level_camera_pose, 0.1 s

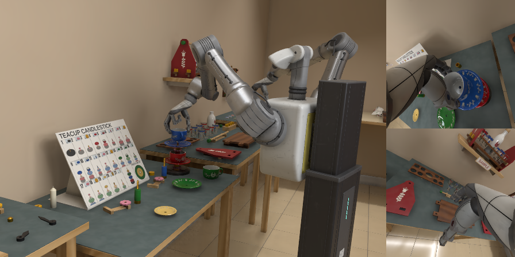R 365 239 2115, 0 100 0, -76 0 65, 104, tips 9 -10 133, 25 112 135, 7 113 135, -11 113 131. L -52 361 1852, 11 99 -12, 99 -10 12, 70, tips 11 -6 134, 26 -93 135, 7 -92 135, -11 -47 60. Base. Camera 570, 1 19 98, 100 -5 0
R591560779500600500424500565104t500500500i500500500m500500500r500500500 L487590713511599488599490512070t500500500i500500500m500500500r500500500 B500500500

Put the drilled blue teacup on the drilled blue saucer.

L487591713511599488598490514055t500476498i499513499m500512498
